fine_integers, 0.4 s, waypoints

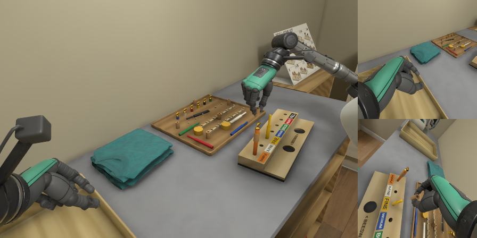R 538 -203 142, 1 0 -100, 35 94 1, 2, tips 15 34 124, 16 58 125, 6 44 64, -10 41 57, -22 41 51. L 615 343 192, -19 -54 -82, -94 35 -1, 11, tips 15 -28 125, 15 -65 125, 6 -44 74, -10 -40 66, -22 -39 60. Base. Camera 297 456 489, 58 -66 -48, -77 -63 -7
53838,-20322,14200,5590,30852,69,246,1514,3369,12367,1636,5831,12508,637,4399,6381,-974,4120,5699,-2180,4115,5146,61535,34278,19172,14844,-21387,4759,1108,1536,-2821,12468,1506,-6496,12514,629,-4363,7419,-993,-4016,6582,-2160,-3910,5970,0,0,0

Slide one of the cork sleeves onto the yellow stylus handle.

50040,-21584,16270,4918,31079,41,0,1617,4533,12043,1806,4642,12093,633,4447,6293,-1070,4284,5542,-2177,4209,5066,61492,34276,19130,14852,-21388,4754,1093,1546,-2799,12492,1545,-6519,12576,622,-4352,7417,-997,-4017,6591,-2138,-3911,5979,-4,1,0
